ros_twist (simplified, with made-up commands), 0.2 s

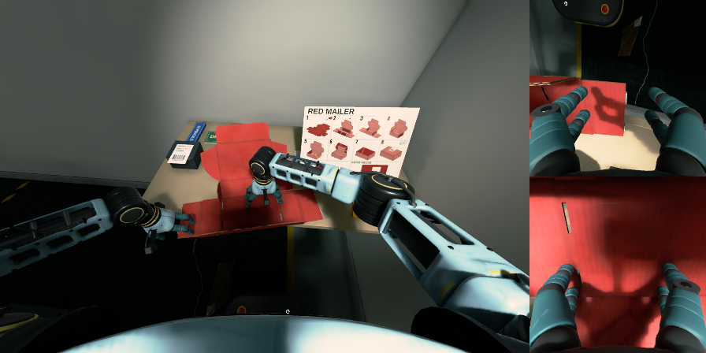R 483 6 14, 0 0 -100, -14 99 0, 112, tips 19 -66 131, 19 66 131, -19 66 131, -19 -67 131. L 351 298 39, 13 -10 -99, -12 99 -11, 80, tips 19 48 131, 19 -48 131, -19 -49 131, -19 48 131. Base. Head 0 52. Camera 125 2 618, 62 0 -79, 0 -100 0

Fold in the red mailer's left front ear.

right_twist: {linear: {x: 0.000, y: 0.000, z: 0.000}, angular: {x: 0.00, y: 0.00, z: 0.00}}
right_gripper: {position: 0.102}
right_thumb: {thumb_x: 0.000, thumb_y: 0.000, thumb_z: 0.000}
right_index: {index_x: 0.000, index_y: 0.000, index_z: 0.000}
right_middle: {middle_x: 0.000, middle_y: 0.000, middle_z: 0.000}
right_ring: {ring_x: 0.000, ring_y: 0.002, ring_z: 0.005}
left_twist: {linear: {x: -0.171, y: -0.026, z: 0.000}, angular: {x: 0.15, y: 0.27, z: 0.00}}
left_gripper: {position: 0.080}
left_thumb: {thumb_x: 0.000, thumb_y: 0.000, thumb_z: 0.000}
left_index: {index_x: 0.000, index_y: 0.000, index_z: 0.000}
left_middle: {middle_x: 0.000, middle_y: 0.000, middle_z: 0.000}
left_ring: {ring_x: 0.000, ring_y: 0.000, ring_z: 0.000}
cmd_vel: {linear: {x: 0.000, y: 0.000}, angular: {z: 0.00}}
head: {pan: 0.00, tilt: 0.00}
